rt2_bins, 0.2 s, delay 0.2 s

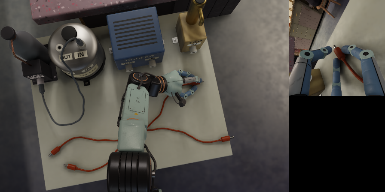R 572 -330 20, 1 -85 -53, 0 53 -85, 27, tips 0 -21 147, 20 10 146, -20 10 146. Base. Camera 419 -118 1096, 12 -2 -99, -17 -99 0

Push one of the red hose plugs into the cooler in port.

0 128 128 127 128 128 128 227 128 130 128 126 127 128 130 126 128 128 128 128
